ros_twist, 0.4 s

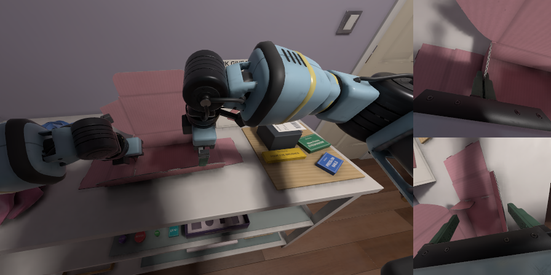R 526 -44 125, 34 2 -94, -94 4 -34, 110. L 605 187 33, 56 2 -83, 5 -100 0, 2. Base. Head -9 40. Camera 232 -14 394, 76 -12 -64, -16 -99 0

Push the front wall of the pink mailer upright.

right_twist: {linear: {x: -0.010, y: 0.016, z: -0.075}, angular: {x: -0.06, y: 0.00, z: 0.09}}
right_gripper: {position: 0.110}
left_twist: {linear: {x: 0.000, y: 0.000, z: 0.000}, angular: {x: 0.00, y: 0.00, z: 0.00}}
left_gripper: {position: 0.000}
cmd_vel: {linear: {x: 0.000, y: 0.000}, angular: {z: 0.000}}
head: {pan: 0.00, tilt: 0.00}
